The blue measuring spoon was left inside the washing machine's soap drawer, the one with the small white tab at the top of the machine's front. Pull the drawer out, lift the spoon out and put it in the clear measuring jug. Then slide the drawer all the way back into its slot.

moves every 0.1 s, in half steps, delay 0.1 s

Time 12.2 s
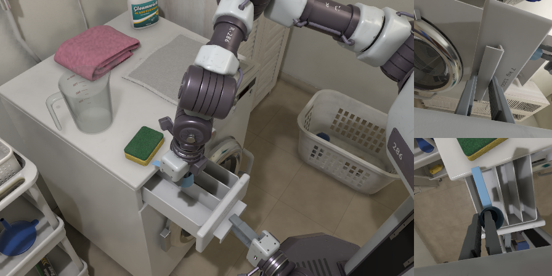C551 R493681361487599504564505577009e524586406 L525714358433500575500400500024e622695268

R462438512477534505500
R461440514478534503500
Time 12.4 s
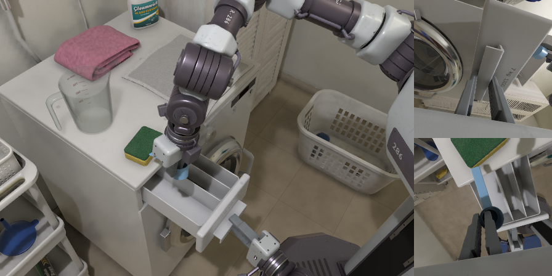C551 R489675362486599498572512568009e526583412 L525714358433500575500400500024e622695268

R461442516480534504500
R459446520480536504500
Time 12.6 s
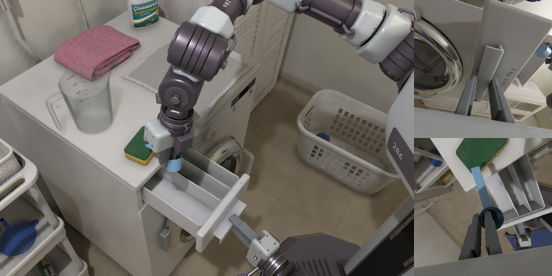C551 R485669364484598492580517558009e527582417 L525714358433500575500400500024e622695268

R457448521480536504500
R456448523480536504500
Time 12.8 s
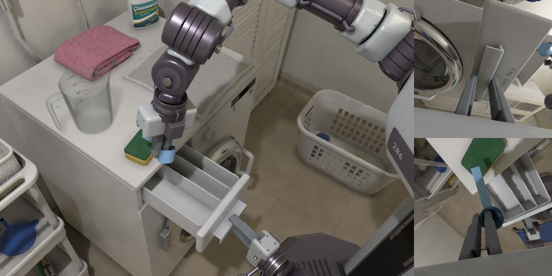C551 R481664366482598487586522546009e529581421 L525714358433500575500400500024e622695268

R456450525482534502500
R455452527482536502500
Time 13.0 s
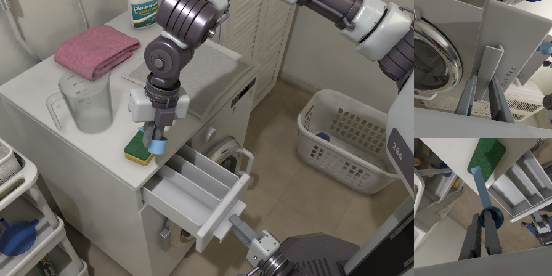C551 R476659369479596483591526534009e530581425 L525714358433500575500400500024e622695268

R454454529482536502500e512492521
R455454531482536502500
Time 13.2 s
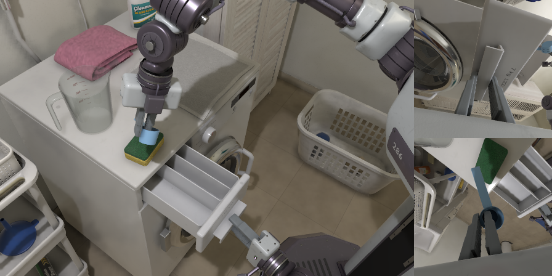C551 R471654372476595480594528520009e531580427 L525714358433500575500400500024e622695268

R455454533482536502500
R454456535480538502500
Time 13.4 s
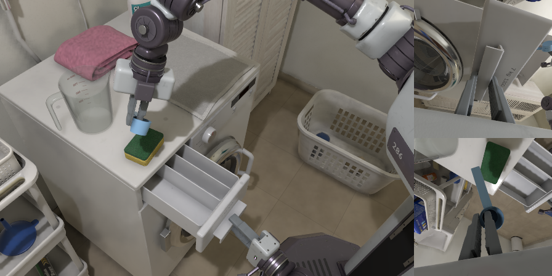C551 R467650375473594477595529507009e532579429 L525714358433500575500400500024e622695268

R456458536483538500500
R456460536483538500500
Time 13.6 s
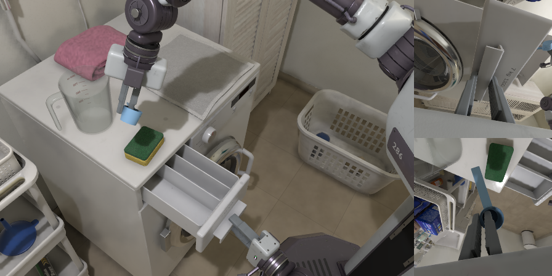C551 R462646379470592475595529492009e533579431 L525714358433500575500400500024e622695268

R458462536483536500500
R457464540483536500500
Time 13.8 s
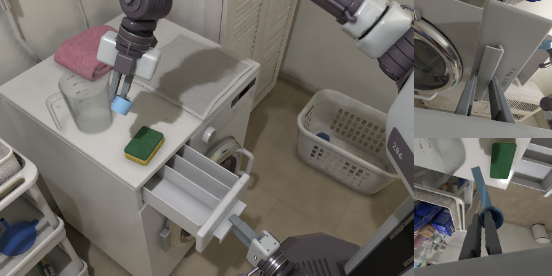C551 R457642382467590473594528478009e534579431 L525714358433500575500400500024e622695268

R458466543483538500500
R459468541485538501500
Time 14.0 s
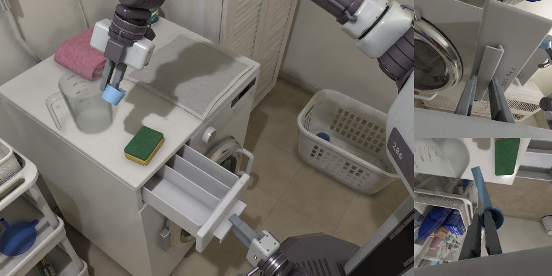C551 R453639387463589472590526465009e534579432 L525714358433500575500400500024e622695268

R460472541485538501500
R460476543485536501500
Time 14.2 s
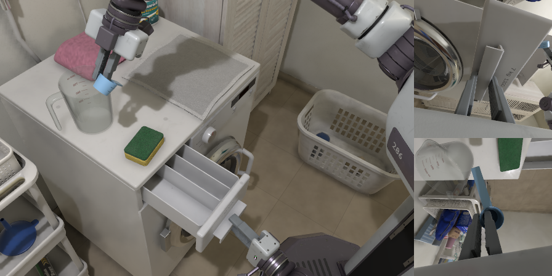C551 R449636391460587472585524452009e534579432 L525714358433500575500400500024e622695268

R460480543483536500500
R460484543484538499500
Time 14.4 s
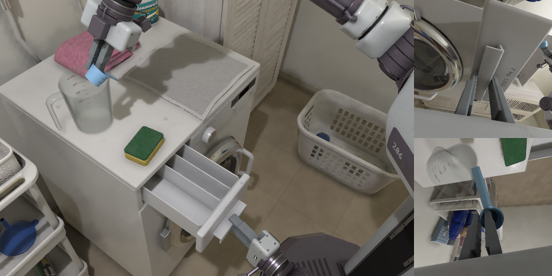C551 R444634396456586473578521441009e534579432 L525714358433500575500400500024e622695268

R461488546484538499500
R460492548483538500500
